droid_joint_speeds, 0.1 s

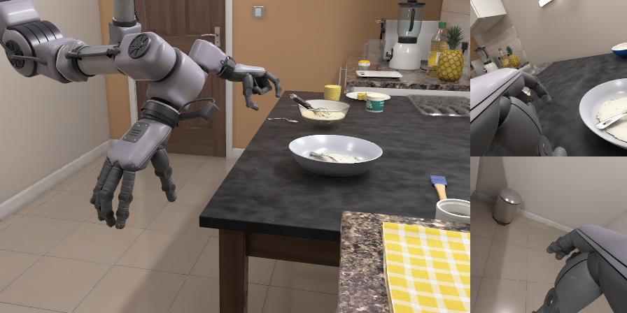R joints 35 -10 62 134 96 -91, 591 -184 134, 3 0 -100, 3 -100 0, 96, tips 15 -12 123, 26 105 124, 5 106 125, -16 106 122, -40 102 103. L joints -22 10 110 -49 -67 99, 362 442 173, 38 25 -89, -19 -92 -35, 41, tips 15 -8 118, 24 -85 119, 5 -43 74, -11 -40 66, -27 -37 59. Torso joints 649. Base. Camera 1152 -617 456, -62 72 -32, 76 65 0

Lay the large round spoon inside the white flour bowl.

done
